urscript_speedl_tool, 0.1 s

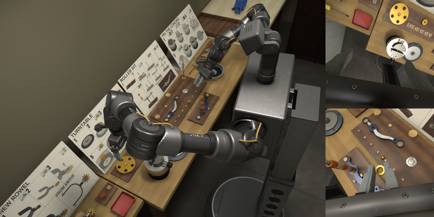R 62 1265 1283, -56 77 -32, -50 0 87, 19. L -282 1031 700, 0 100 0, 36 0 93, 110. Base. Camera 2261, -9 75 66, 99 12 0

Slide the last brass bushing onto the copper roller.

speedl(in_tool([0.102, -0.214, -0.030, 0.46, 0.03, -0.51]), a=5) # right
rq_move(255) # right
speedl(in_tool([0.000, 0.000, 0.000, 0.00, 0.00, 0.00]), a=5) # left
rq_move(0) # left
set_base([0.000, 0.000, 0.00])
